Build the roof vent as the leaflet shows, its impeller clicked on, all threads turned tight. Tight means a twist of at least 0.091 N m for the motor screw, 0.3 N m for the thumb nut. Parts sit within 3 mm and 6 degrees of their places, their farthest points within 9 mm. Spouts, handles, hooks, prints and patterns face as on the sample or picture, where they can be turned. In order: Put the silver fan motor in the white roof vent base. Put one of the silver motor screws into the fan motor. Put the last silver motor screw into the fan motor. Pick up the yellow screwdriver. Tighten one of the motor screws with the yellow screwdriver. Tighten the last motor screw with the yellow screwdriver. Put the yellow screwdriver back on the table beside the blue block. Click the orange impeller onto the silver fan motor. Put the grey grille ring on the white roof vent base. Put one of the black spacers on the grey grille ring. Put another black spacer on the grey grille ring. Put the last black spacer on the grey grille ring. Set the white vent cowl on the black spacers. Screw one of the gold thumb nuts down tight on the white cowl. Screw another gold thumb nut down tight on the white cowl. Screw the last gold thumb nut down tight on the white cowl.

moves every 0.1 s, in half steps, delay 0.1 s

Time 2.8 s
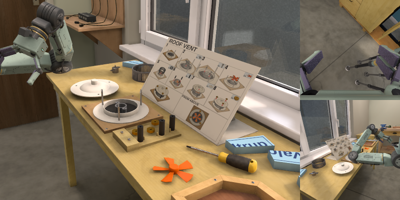C524 R392582475460567437408469524120e400601579

hold
B503497504
B512491514
B525482527
B536474540
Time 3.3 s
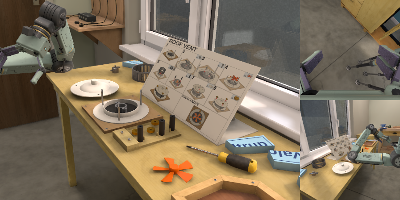C524 R396582477462567436407469522120e401601581

B543470548
B546468551
B546468551
B541470546
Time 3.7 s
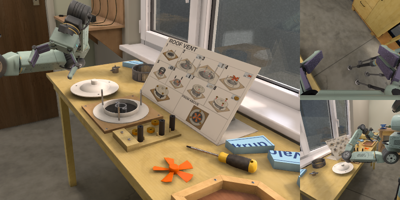C524 R419582486471567431406469510120e411601591

B533476537
B522484526
B509493512
hold
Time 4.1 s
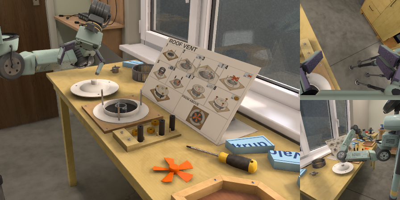C524 R440582498479566428405468499120e419601600

hold
hold
hold
hold
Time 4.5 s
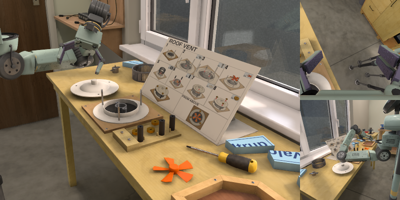C524 R439582498479567428405468499120e418601601

R500504519501502497460
R503510543505502496460
R506516570508504493460
R506520590511506490460
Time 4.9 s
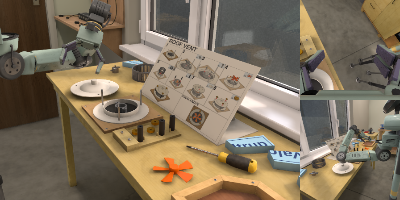C524 R440583504479569430404471499110e416602602

R505522601513508489460e448498536
R505524608513508489460e427472549
R507524607513508489465e412446554
R506524609515510489500e409434549
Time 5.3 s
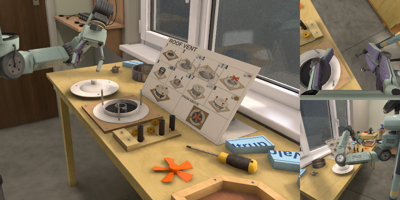C524 R441588526482576438402478502074e404601611

R505524608515510489500e410434540
R507524607513508489500e414434528
R508522609513508489500e418432520
R507522607513508489500e426432511
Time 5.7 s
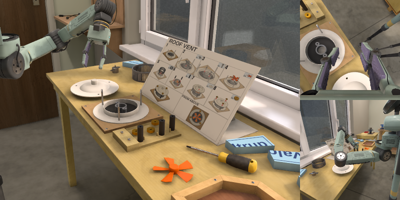C524 R443594550484583446401486507053e384588620

R507522605515510489500e434424503
R506526609516510491500e440426496
R507522607514510491500e451430491
R507522605516510491500e463448491
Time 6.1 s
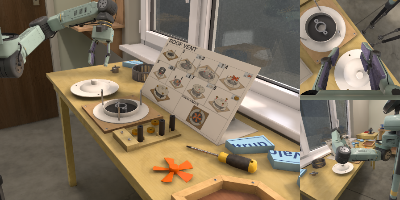C524 R444598571486588455401491512053e369573621

R507524605516510491500e478482497
R507524607514510491500e484486497
R509524604514510491500e490480495
R509522606516510491500e495490497
